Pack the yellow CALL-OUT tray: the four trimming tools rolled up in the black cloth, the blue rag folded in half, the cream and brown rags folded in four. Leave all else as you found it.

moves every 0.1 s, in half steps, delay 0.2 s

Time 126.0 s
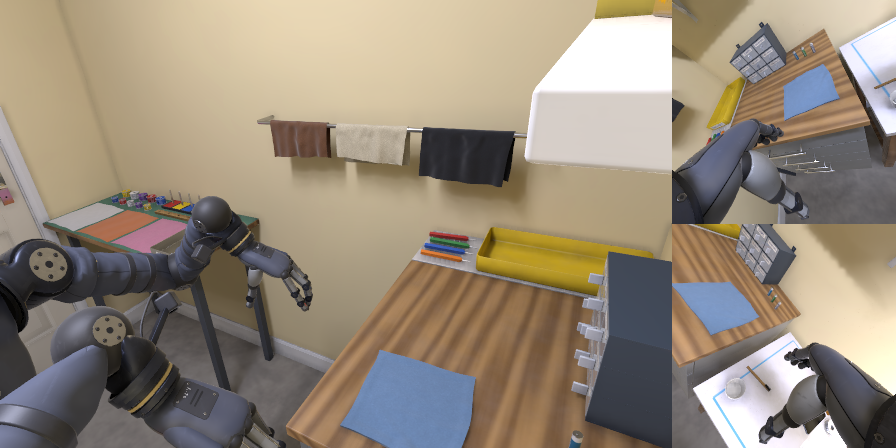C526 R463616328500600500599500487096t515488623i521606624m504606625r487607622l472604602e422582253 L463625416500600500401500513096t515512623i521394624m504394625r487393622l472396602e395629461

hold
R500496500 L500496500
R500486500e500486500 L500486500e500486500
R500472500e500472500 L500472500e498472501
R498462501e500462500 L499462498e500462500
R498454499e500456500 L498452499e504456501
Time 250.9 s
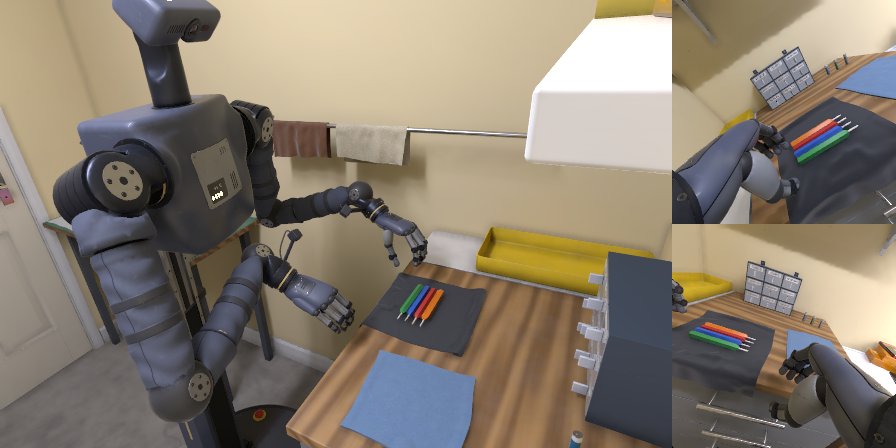C526 R493647431542590514575474440041t515519624i521575625m504575625r487576622l472577609e432624362 L537642475519593469423534554045t515483625i521423626m504423626r488422622l472421610e442627534

R506504517479482491500i500501500r500501500 L478516526485496483500t500502500i500499500m500499500r500499500l500499500
R509502518479482491500 L479522524487496483500
R509504518479482491500t500499500i500502500m500501500r500502500l500501500 L479526524487498483500i500499500r500499500l500499500e461472531
R509506518480486487500 L483528521485498483500
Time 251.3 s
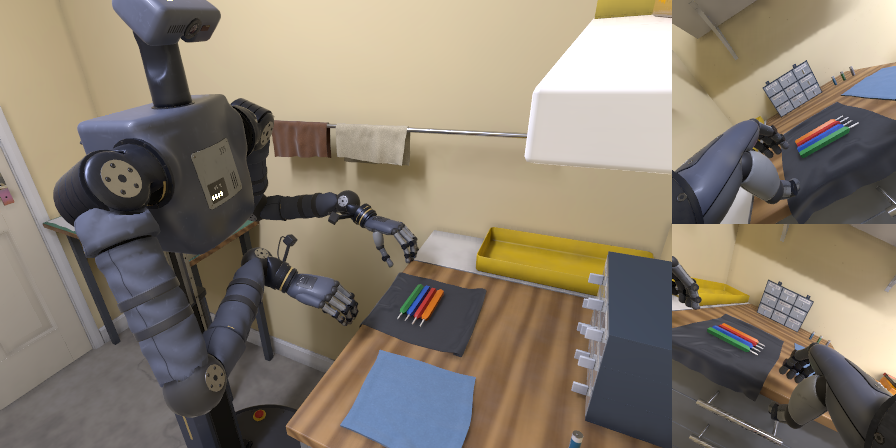C526 R495647435547588505580460456044t515518624i521576625m504576625r487576622l472579609e438622364 L533644480532586459428550548047t514484625i521422626m504422626r488422622l472420610e429622540

R513512517483492484500t500498500i500502500m500502500r500502500l500502500 L488532518485496483500t501501500i500499500m500499500r500499500l501499500
R522524519486498479500 L493534514488496485500
R532538519491502473500t501498500i500502500m500502500r500502500l500502500 L498536507490498486500
R539550517492502471500 L504542499491498488500
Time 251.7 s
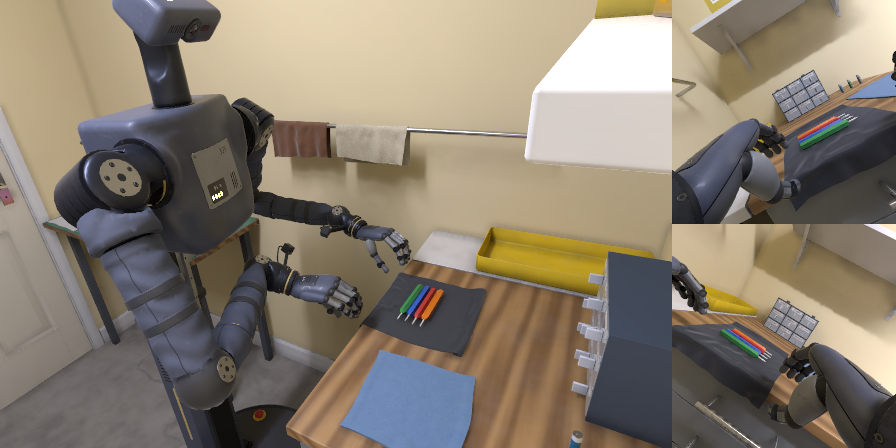C526 R498649438556583496578445470047t514516624i521578625m504578625r487578622l472580609e441622366 L530651484543576452434563541049t515485625i521421626m504421626r488421622l472419610e422617545

R539552517493502473500 L509544494493498489500e502530437
R526532512496502485500t500499500 L507528496496500493500e507514471
L504510499
hold
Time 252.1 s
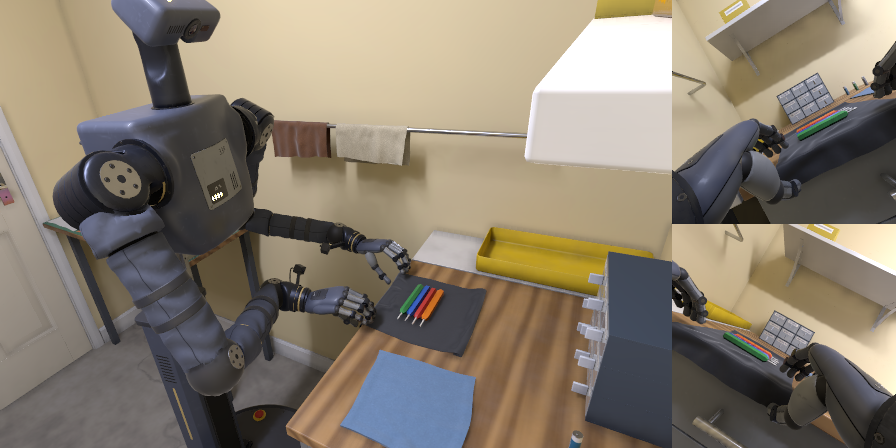C526 R507659442572569491565429473050t515515624i521579625m504579625r487580622l472582609e442624375 L532659484550569448439571535050t515486625i521421626m504421626r488420622l473418610e418624530

hold
hold
hold
R499502502t500495500i500505500m500505500r500505500l501505500 L499502502t500505500i500495500m500495500r500495500l500495500
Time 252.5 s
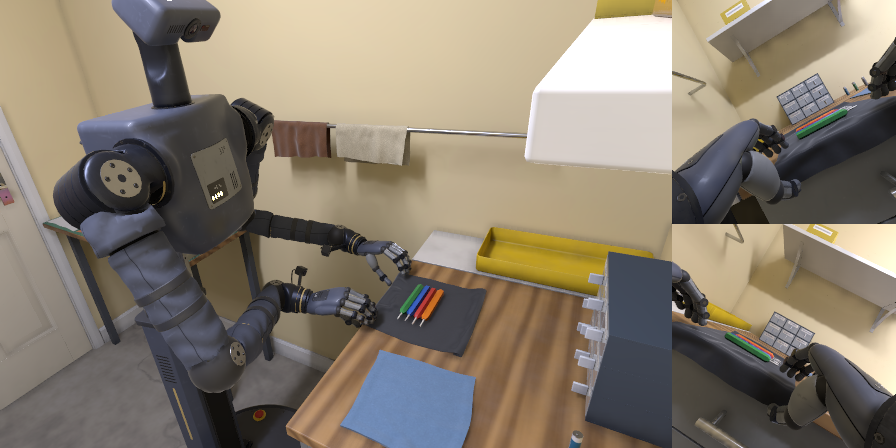C526 R507659442572569490565429472050t515514624i521579625m504579625r487580622l472582609e443624376 L532659484551569448440571535050t515486625i521421626m504421626r488420622l473418610e419625528

R497506503499500498500t500496500i500504500m500504500r500504500l501504500 L497504503t500504500i500496500m500497500r500496500l500496500
R499510498498502492500 L500508500495498495500m500497500
R507512494496504486500t500497500i500503500m500503500r500503500l500503500 L507512496491498488500t500503500i500497500m500497500r500497500l500498500
R509514494495502483500t500495500i500504500m500504500r500504500l500504500 L509514496490498486500t500505500i500496500m500495500r500495500l500496499
